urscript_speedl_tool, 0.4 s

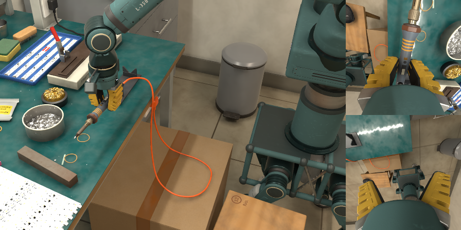R 66 513 1261, 0 100 0, 32 0 95, 87. L -152 652 826, -1 100 -1, -93 0 36, 19. Camera 753, 2 64 77, 100 -3 0

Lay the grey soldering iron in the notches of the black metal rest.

speedl(in_tool([0.000, 0.000, 0.000, 0.00, 0.00, 0.00]), a=5) # right
rq_move(1) # right
speedl(in_tool([-0.235, 0.066, -0.001, 0.00, 0.00, -0.07]), a=5) # left
rq_move(221) # left
